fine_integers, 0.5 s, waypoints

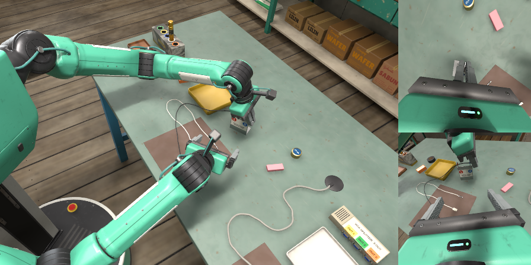R 569 355 134, 5 86 -50, 100 -6 0, 110. L 631 523 102, 31 15 -94, -18 -96 -22, 6. Camera 708 -178 869, -22 59 -78, 92 38 3
56938,35546,13422,-16385,-15425,-9457,11000,63076,52307,10236,-29034,3188,-4334,567

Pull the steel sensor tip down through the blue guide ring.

56940,35536,13424,-16436,-15333,-9618,11000,63842,52201,10042,-28994,3173,-4401,268
